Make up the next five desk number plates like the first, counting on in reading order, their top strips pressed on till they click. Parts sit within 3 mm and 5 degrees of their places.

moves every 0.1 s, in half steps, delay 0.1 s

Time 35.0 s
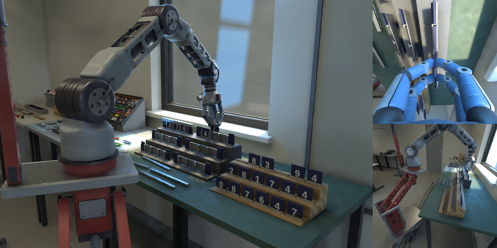C512 R533579611513599488574499568000t518493646i518508647m482508646r482493647e476471551

R503504507
R500502507503500502500
R497500505506500506500
R500502500512500512500
R504508498515500514500
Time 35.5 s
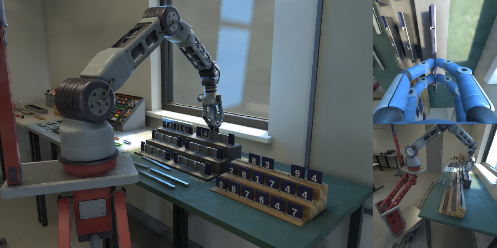C512 R533580612510599491574499568000t518493646i518508647m482508646r482493647e477472551

R505514491515500514500
R502520492512500512500
R501524494508500507500
R502524497
hold
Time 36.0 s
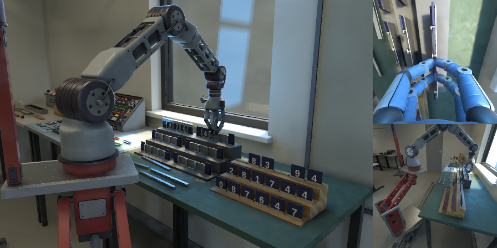C512 R533585611501600501574499567000t518493646i518508647m482508646r482493647e481472548

R500506500
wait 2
R500498500t500508496i500487494m500488494r500512494
Rt500503498i500496498m500496498r500504498
Rt500499500i500501500m500501500r500499500
R500498500
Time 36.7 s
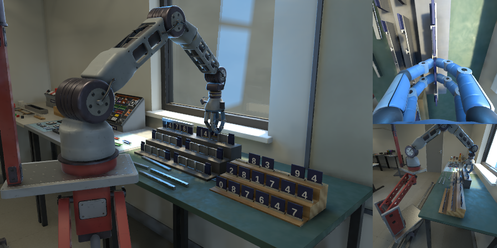C512 R533586611501600501574499567000t518492646i518508647m482509646r482493647e482473549

R500494500t500499500
R501490498t500499500i500501500m500501500r500499500
R501478494t500497500i500503500m500503500r500497500
R503468483t500495500i500506500m500506500r500493500
R509470454i500504500m500504500r500495500
